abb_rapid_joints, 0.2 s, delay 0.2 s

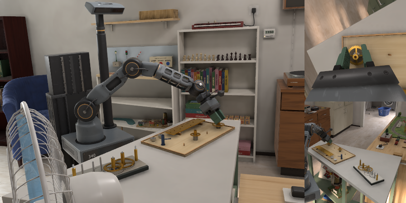R joints -56 45 73 -41 36 -116, 489 505 56, 61 21 -77, 34 -94 1, 33. Torso joints 360. Base. Camera 1493 -548 512, -81 53 -24, 56 83 -5
MoveAbsJ [-55.9,44.6,72.5,-40.8,36.1,-116.1], vmax, fine, tool0;
g_MoveTo 33.3;
Set_torso [359.8];
Set_base [0.0,0.0,0.0];

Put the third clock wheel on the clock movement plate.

g_MoveTo 0.0;
